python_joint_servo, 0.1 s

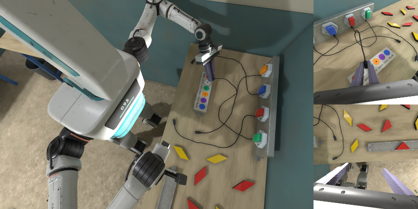R joints 112 38 -86 117 -66 97 -99, 351 -127 238, 0 0 -100, 0 -100 0, 128. L joints 96 110 -101 123 98 -52 -9, 393 414 114, 51 -29 -81, -35 -93 12, 14. Torso joints 330. Base. Camera 380 -81 861, -24 26 -94, 87 49 -8
right.servo_j([1.958, 0.668, -1.509, 2.046, -1.159, 1.692, -1.728])
right.gripper.move(0.128)
left.servo_j([1.684, 1.916, -1.767, 2.143, 1.704, -0.914, -0.165])
left.gripper.move(0.014)
torso.move(0.330)
base.move(0.000, 0.000, 0.000)

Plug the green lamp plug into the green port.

left.servo_j([1.684, 1.996, -1.883, 2.195, 1.739, -0.699, -0.343])
left.gripper.move(0.000)
